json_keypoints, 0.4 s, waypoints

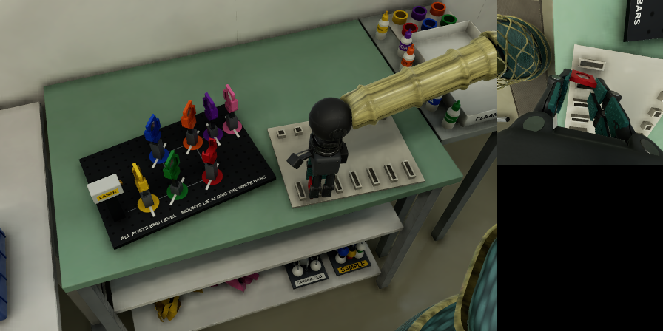R 578 -99 863, 1 0 -100, 91 -42 1, 40. Camera 82 354 1849, 51 -27 -81, -49 -87 -1
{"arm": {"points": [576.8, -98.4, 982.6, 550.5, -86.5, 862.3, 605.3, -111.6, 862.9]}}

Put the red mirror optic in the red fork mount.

{"arm": {"points": [653.3, -8.5, 1094.9, 631.1, 7.4, 974.6, 677.1, -25.5, 975.1]}}
